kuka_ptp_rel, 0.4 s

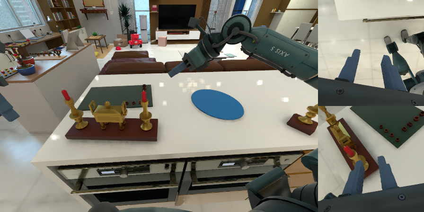R joints 98 74 -75 113 -79 62 0, 493 -246 302, 55 50 -67, 67 -75 -1, 26. L joints 113 46 -91 94 -72 105 15, 458 230 284, 0 0 -100, -57 -82 0, 38. Torso joints 444. Base. Head -22 38. Camera 109 -32 484, 73 -29 -62, -37 -93 0

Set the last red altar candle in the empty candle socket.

R: PTP_REL {A1 0.32, A2 0.38, A3 -0.35, A4 -0.22, A5 0.45, A6 -0.01, A7 -0.65}
L: PTP_REL {A1 0.03, A2 0.08, A3 0.01, A4 0.16, A5 0.03, A6 0.01, A7 0.09}
